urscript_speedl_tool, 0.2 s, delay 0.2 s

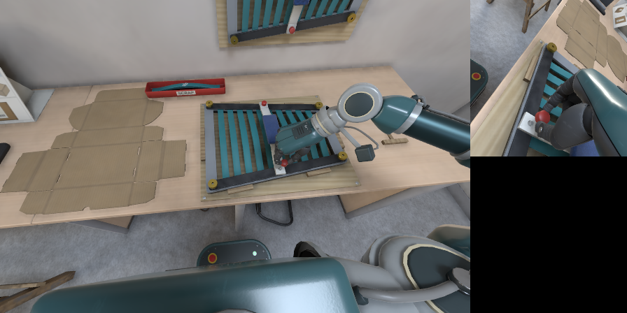R 140 444 238, 0 100 0, -99 0 -11, 6, tips 16 32 124, 16 61 125, 7 45 63, -10 43 56, -22 42 51. Base. Head -6 60. Camera 534, 0 87 50, 100 0 0

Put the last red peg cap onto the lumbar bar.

speedl(in_tool([-0.013, -0.006, 0.057, 0.00, 0.00, 0.00]), a=5)
rq_move(255)
set_thumb([0.000, 0.000, 0.000])
set_index([0.000, 0.000, 0.000])
set_middle([0.000, 0.000, 0.000])
set_ring([0.000, 0.000, 0.000])
set_little([0.000, 0.000, 0.000])
set_base([0.000, 0.000, 0.00])
set_head([0.00, 0.00])
